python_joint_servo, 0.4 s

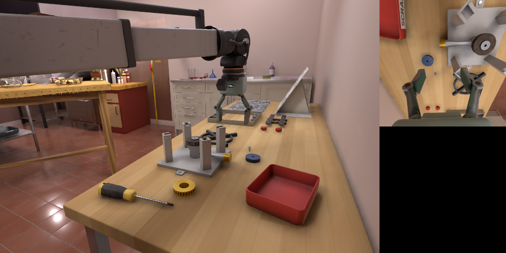R joints 23 92 214 212 0 -92 -22, 867 -342 138, 0 0 -100, 2 100 0, 76. Torso joints 638. Base. Camera 239 -508 311, 85 44 -28, 44 -90 -4
arm.servo_j([0.395, 1.613, 0.214, 0.212, -0.001, -1.611, -0.376])
arm.gripper.move(0.076)
torso.move(0.638)
base.move(0.000, 0.000, 0.000)

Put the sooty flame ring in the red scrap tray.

arm.servo_j([0.292, 1.590, 0.177, 0.175, 0.000, -1.590, -0.272])
